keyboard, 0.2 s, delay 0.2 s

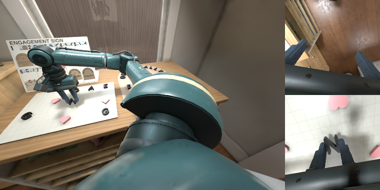R -346 319 342, 0 100 0, -96 0 -29, 28. L -386 59 -143, 0 100 0, -31 0 -95, 110. Base. Head -72 40. Camera 1194, 0 64 76, 100 0 0

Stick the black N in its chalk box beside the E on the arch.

R> d50 w31 x28
